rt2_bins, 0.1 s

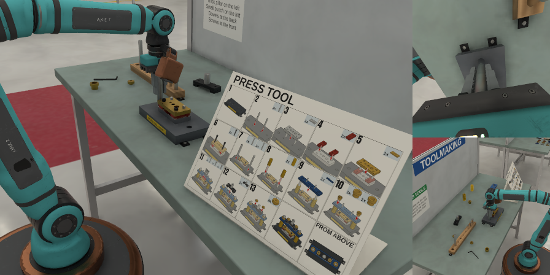R 448 -112 955, 0 0 -100, 93 -38 0, 20. Base. Camera -460 -871 1418, 74 47 -48, 54 -84 3

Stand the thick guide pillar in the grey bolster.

0 128 129 126 128 128 128 233 128 128 128
